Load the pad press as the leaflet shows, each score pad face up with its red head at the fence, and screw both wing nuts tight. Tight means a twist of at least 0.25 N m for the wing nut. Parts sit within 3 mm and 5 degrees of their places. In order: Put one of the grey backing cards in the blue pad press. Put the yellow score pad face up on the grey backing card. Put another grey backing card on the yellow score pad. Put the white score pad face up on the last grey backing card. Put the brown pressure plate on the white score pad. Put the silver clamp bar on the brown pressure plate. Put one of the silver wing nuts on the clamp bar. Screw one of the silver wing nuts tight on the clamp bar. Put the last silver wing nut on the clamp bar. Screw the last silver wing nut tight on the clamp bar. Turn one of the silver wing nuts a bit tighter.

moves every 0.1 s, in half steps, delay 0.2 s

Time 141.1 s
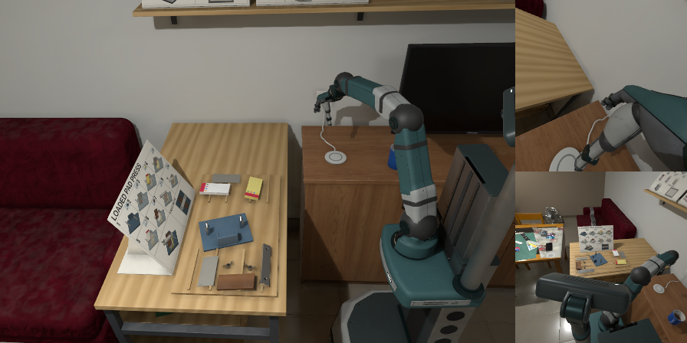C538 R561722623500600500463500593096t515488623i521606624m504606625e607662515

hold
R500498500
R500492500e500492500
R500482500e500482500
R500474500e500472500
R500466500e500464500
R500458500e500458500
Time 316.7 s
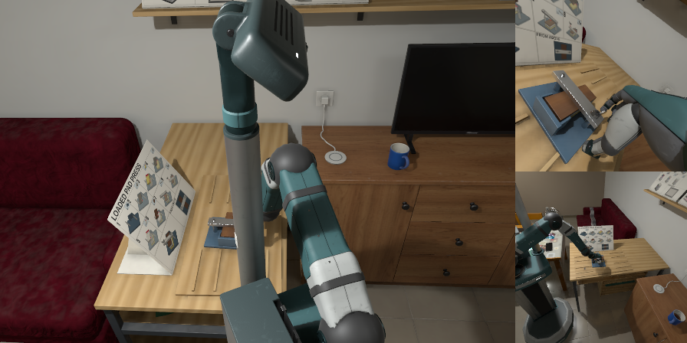C538 R484750493488599507482491598042t515509624i515588625m507543574e514627417

hold
R504500499i500496500
R507500496
R510500494500502500500i501496500
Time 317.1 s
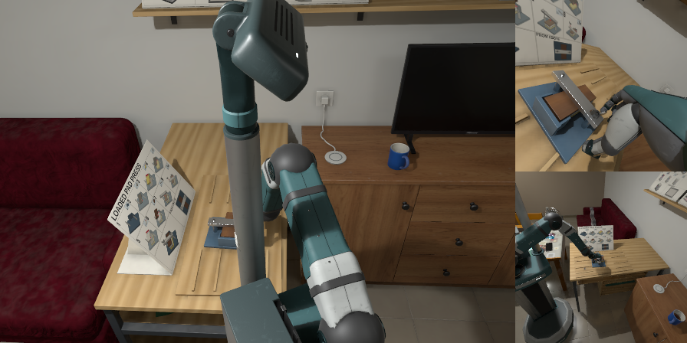C538 R485750493488599507482491598041t515509624i514586625m507543574e514627417

R511500491
R511500491i500495500
hold
R506500495
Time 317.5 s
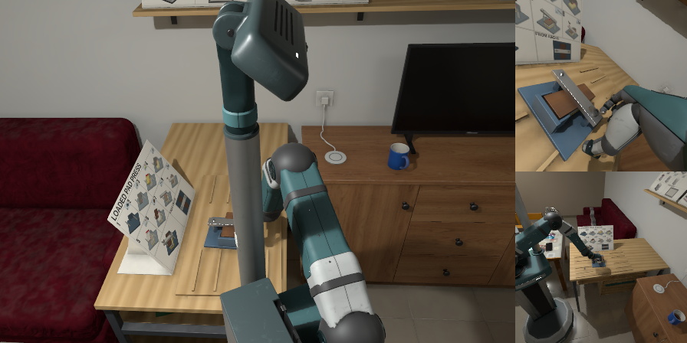C538 R486750492488599507483491598041t515509624i515586625m507543574e514626416

Ri500494501
hold
hold
R503496497
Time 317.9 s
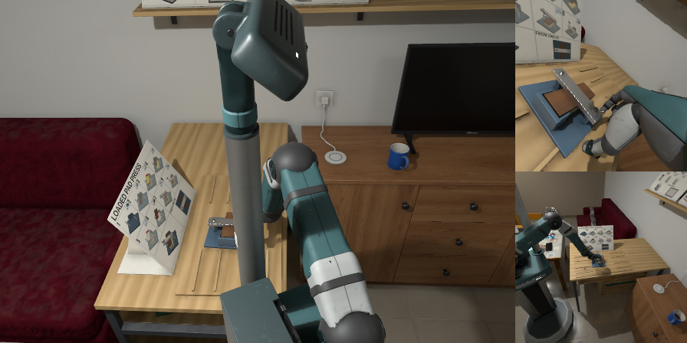C538 R486750492488599507483491598041t515509624i515586626m507543574e515626416

R503488497t500506500i499500500
R505472493498502501500t501512500i500502499
R509458489500504503500i500503499
R520454477501512510500t500510500i500502499
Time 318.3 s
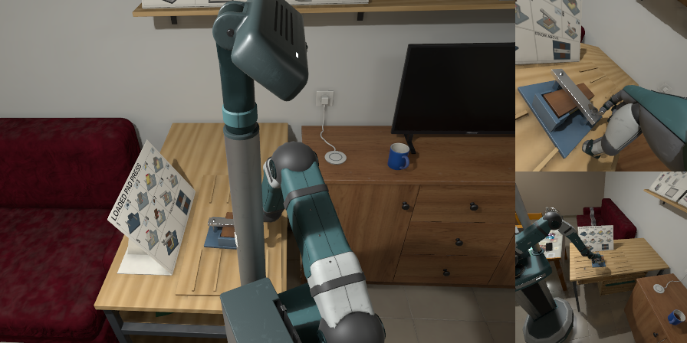C538 R487748492488599507483491598038t515511624i515587626m507543574e515623415

R531454468499524517500t500498500i500497500
R544466453497538530500t500502499i500490500m500500499
R553484443498548537500t500502500i500488500m499500500
R553510443499546538500t500502500i500488500
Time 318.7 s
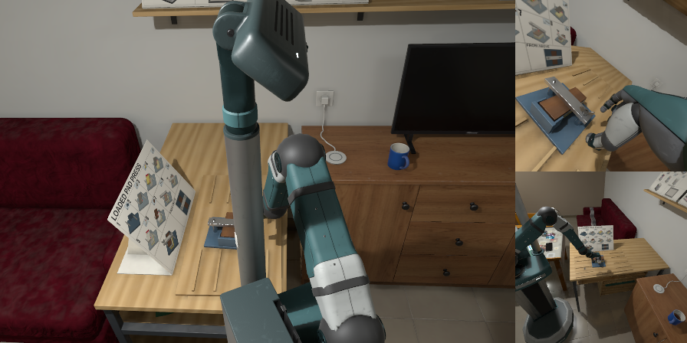C538 R490740488482598508493491599030t515521624i515588625m507543574e518616411

R547536451498542534500t500501500i500489500
R537560463498530525500t500502500i500496500
R528574471500520516500i500496500
R520564480499512508500t500502500i500497500
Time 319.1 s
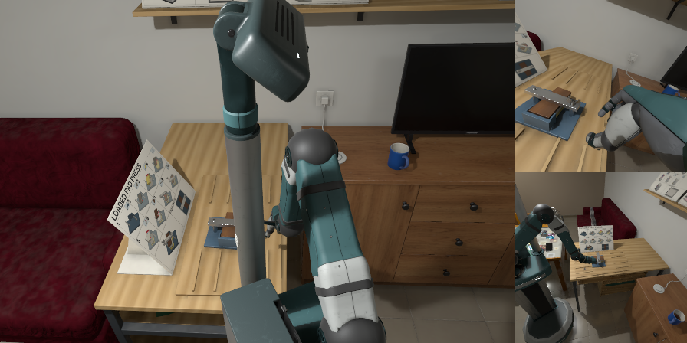C538 R501742475458589517531496595021t515522624i515572625m506543574e523616412

R512544487500506506500t500502500i500495500
R506522495t501509498i501490498m501500498
R503508497500500500500t500502500i500498500m500501500
Rt499499500i499502500m500501501
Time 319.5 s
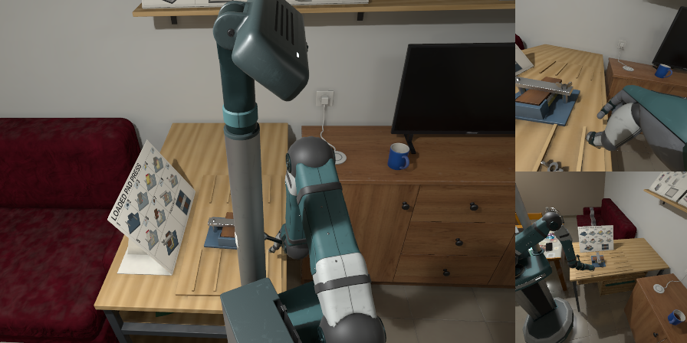C538 R504753472454586521539499592017t515524624i516569625m506543574e523623417

Rt499496501i499505501
Rm500500501
B501500493
B502500480
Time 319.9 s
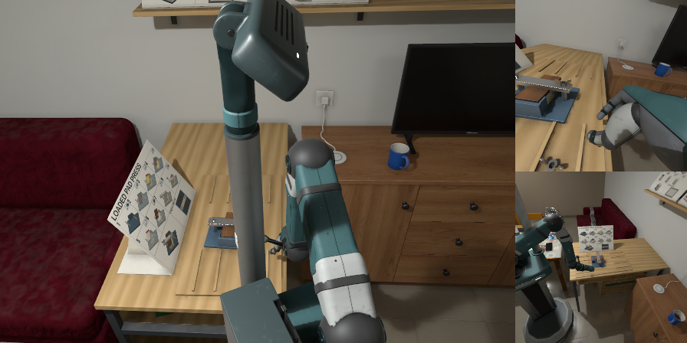C538 R504754471454586521539499592015t515526624i515568625m506544574e523624418

R503498500 B504500466
B505500454
R503500500 B507500443
B508500434
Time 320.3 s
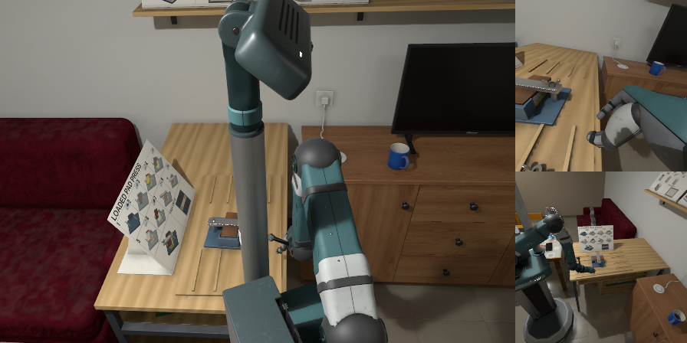C538 R512754473455586523544498590016t515525624i515569625m506544574e528624418

B508499428
B508499425
R502498499500500500500 B509499426
B509499428
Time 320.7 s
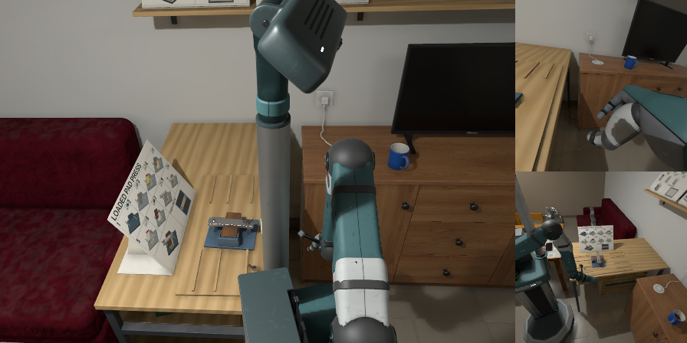C538 R541754473461586531560499580016t515525624i515569625m506544574e546624416

R502500499 B508499434
B506500442
R497500500 B505500452
B504500463
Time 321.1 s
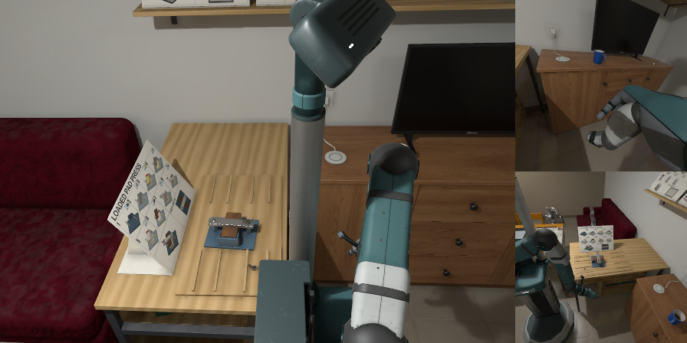C538 R577754466469586540577499563016t515525624i515569625m506544574e569624409

B503500476
R500500500
R496500501 B502500503
B504500514
